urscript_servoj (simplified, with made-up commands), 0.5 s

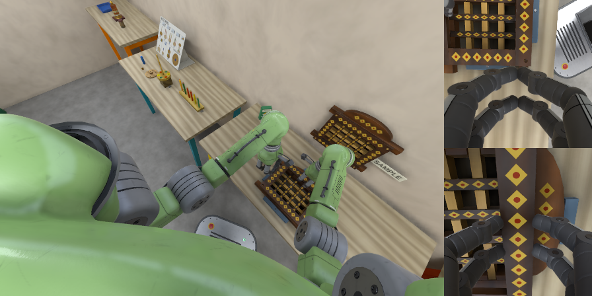R joints 11 -18 66 44 38 -112 55, 481 -272 65, 1 2 -100, 87 -50 0, 28, tips 18 -22 146, 18 22 146, -18 22 146, -18 -22 146. L joints -32 -21 91 33 59 -127 50, 406 -72 194, -12 -21 -97, -87 50 0, 0, tips 18 5 146, 18 -7 146, -18 -6 146, -18 7 146. Torso joints 746. Base. Camera 95 22 833, 46 17 -87, 35 -94 0
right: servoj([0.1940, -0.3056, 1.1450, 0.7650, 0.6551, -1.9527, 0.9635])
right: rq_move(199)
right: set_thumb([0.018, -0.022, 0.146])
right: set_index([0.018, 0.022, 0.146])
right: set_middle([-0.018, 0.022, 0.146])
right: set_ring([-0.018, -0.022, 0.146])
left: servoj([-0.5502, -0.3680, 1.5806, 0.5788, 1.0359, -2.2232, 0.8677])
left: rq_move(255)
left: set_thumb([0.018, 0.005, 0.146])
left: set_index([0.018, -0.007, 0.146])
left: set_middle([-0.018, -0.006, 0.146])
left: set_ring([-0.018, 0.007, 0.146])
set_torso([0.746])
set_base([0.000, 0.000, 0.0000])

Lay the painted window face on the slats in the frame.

right: servoj([0.2046, -0.2641, 1.1279, 0.7246, 0.6719, -1.9668, 0.9636])
right: rq_move(229)
right: set_thumb([0.018, 0.008, 0.131])
right: set_index([0.018, -0.019, 0.122])
right: set_middle([-0.018, -0.020, 0.123])
right: set_ring([-0.018, 0.019, 0.123])
left: set_thumb([0.018, 0.002, 0.145])
left: set_index([0.018, -0.003, 0.145])
left: set_middle([-0.018, -0.001, 0.145])
left: set_ring([-0.018, 0.003, 0.144])
set_base([0.000, 0.000, -0.0001])
